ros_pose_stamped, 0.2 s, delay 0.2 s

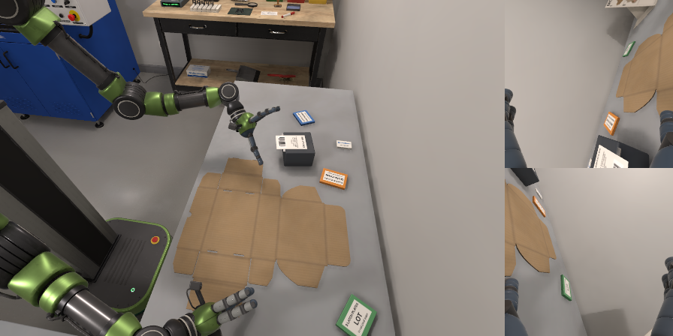R 778 -243 136, 80 58 15, 5 -32 95, 126, tips 0 -101 128, 12 101 129, -12 101 129. L 753 232 168, 82 -57 5, -16 -31 -94, 126, tips 0 102 128, 12 -101 129, -12 -101 129. Base. Camera 803 -412 753, -11 65 -75, 99 17 0
right_pose: {position: {x: 0.7785, y: -0.2427, z: 0.1358}, orientation: {x: 0.379, y: 0.530, z: 0.718, w: 0.244}}
right_gripper: {position: 0.1261}
right_thumb: {thumb_x: 0.0000, thumb_y: -0.1012, thumb_z: 0.1281}
right_index: {index_x: 0.0115, index_y: 0.1012, index_z: 0.1293}
right_middle: {middle_x: -0.0115, middle_y: 0.1012, middle_z: 0.1293}
left_pose: {position: {x: 0.7531, y: 0.2315, z: 0.1675}, orientation: {x: -0.422, y: 0.547, z: -0.690, w: 0.217}}
left_gripper: {position: 0.1261}
left_thumb: {thumb_x: 0.0000, thumb_y: 0.1019, thumb_z: 0.1275}
left_index: {index_x: 0.0115, index_y: -0.1012, index_z: 0.1293}
left_middle: {middle_x: -0.0115, middle_y: -0.1012, middle_z: 0.1293}
base: {forward: 0.0000, left: 0.0000, turn_left: 0.000}

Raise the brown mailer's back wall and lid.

right_pose: {position: {x: 0.7790, y: -0.2413, z: 0.1352}, orientation: {x: 0.379, y: 0.529, z: 0.718, w: 0.244}}
right_thumb: {thumb_x: 0.0000, thumb_y: -0.1027, thumb_z: 0.1266}
right_index: {index_x: 0.0115, index_y: 0.1024, index_z: 0.1282}
right_middle: {middle_x: -0.0115, middle_y: 0.1024, middle_z: 0.1282}
left_pose: {position: {x: 0.7570, y: 0.2367, z: 0.1587}, orientation: {x: -0.413, y: 0.539, z: -0.698, w: 0.228}}
left_thumb: {thumb_x: 0.0000, thumb_y: 0.1031, thumb_z: 0.1264}
left_index: {index_x: 0.0115, index_y: -0.1026, index_z: 0.1280}
left_middle: {middle_x: -0.0115, middle_y: -0.1026, middle_z: 0.1280}
